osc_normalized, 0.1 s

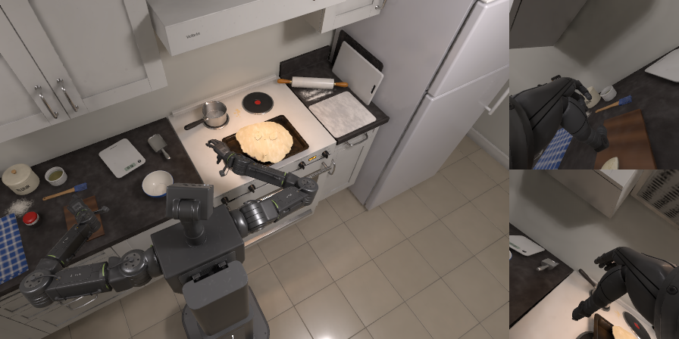R 532 -228 192, 58 24 -78, 78 13 62, 81, tips 13 -11 103, 18 89 104, 3 89 105, -11 90 102, -23 87 86. L 549 383 148, 50 10 -86, -81 -32 -50, 35, tips 12 -6 93, 13 -72 94, 5 -36 62, -8 -34 56, -18 -33 50. Base. Camera -440 37 1465, 51 -26 -82, -44 -90 0

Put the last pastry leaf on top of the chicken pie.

[0.000, 0.000, 0.000, 0.000, 0.000, 0.000, -1.00, 0.000, 0.000, 0.000, 0.000, 0.000, 0.000, 0.000, 0.000, 0.000, 0.000, 0.000, 0.000, 0.000, 0.000, 0.000, 0.043, -0.028, -0.017, -0.067, -0.020, 0.043, 0.12, 0.000, 0.000, 0.000, 0.000, 0.000, 0.000, 0.000, 0.000, 0.000, 0.000, 0.000, 0.000, 0.000, 0.000, 0.000, 0.000, 0.000, 0.000]
